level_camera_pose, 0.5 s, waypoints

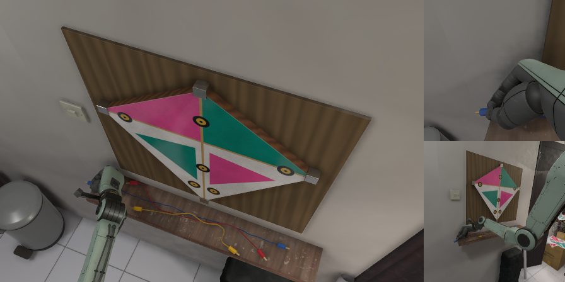R -404 1246 591, -63 74 22, 37 3 93, 0, tips 19 47 148, 23 63 150, 8 53 82, -14 49 73. Camera 2106, 0 85 52, 100 0 0
R399812398437574522537503593000t500500500i500500500m500500500r500500500

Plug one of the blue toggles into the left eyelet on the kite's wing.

R399812398437574522537503593012t500487500i498515500m500500507r500499506
